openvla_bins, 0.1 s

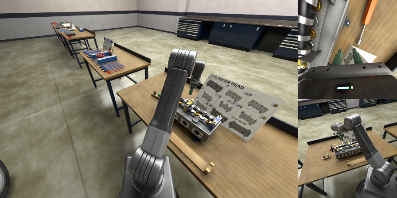R 345 -57 881, 0 75 66, 35 -61 71, 33. Base. Camera 703, 0 -75 -66

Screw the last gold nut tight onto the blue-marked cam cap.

125 120 128 127 124 125 76 128 128 128
